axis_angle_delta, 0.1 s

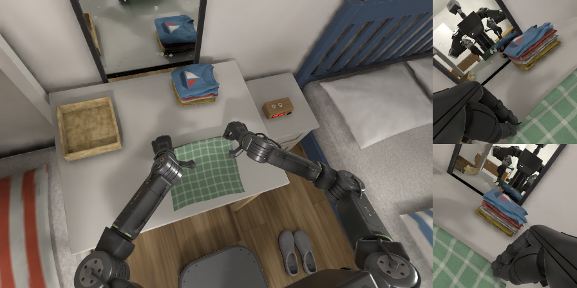R 612 -108 875, 20 16 -97, 98 -9 19, 0, tips 14 35 105, 21 39 104, 5 40 106, -8 36 48, -19 35 44. L 628 115 875, 19 -9 -98, -98 9 -19, 0, tips 13 -33 105, 21 -41 105, 4 -39 105, -9 -36 47, -19 -35 43. Base. Camera 284 198 1748, 32 -27 -91, -35 -93 15

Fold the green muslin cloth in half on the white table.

right position: -2.1 0.3 1.3; rotation: -0.13 -0.99 0.00 3.3; thumb: 0.0 1.2 -0.4; index: -0.2 -0.4 -0.1; middle: 0.0 -0.6 -0.3; ring: 0.0 -0.1 0.0; little: 0.0 0.0 0.0
left position: -2.0 0.1 1.3; rotation: -0.13 -0.99 0.00 3.3; gripper: 0.0; thumb: 0.2 -2.2 -0.9; index: -0.4 1.0 -0.5; middle: 0.0 0.9 -0.6; ring: 0.0 0.0 0.0; little: 0.0 0.0 0.0
base: 0.0 0.0 0.0
